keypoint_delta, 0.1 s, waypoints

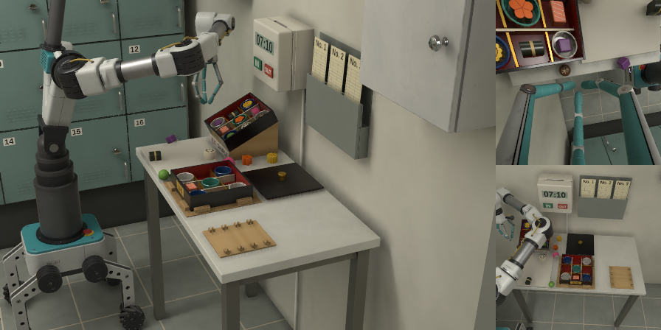R -156 910 2488, -2 99 -15, -96 3 28, 12, tips 0 -13 199, 11 6 199, -10 6 199. Base. Camera 1047, 0 43 90, 100 0 0

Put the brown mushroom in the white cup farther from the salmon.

R513542516496497486504496476t500502500i500500500m500500500 B500499500
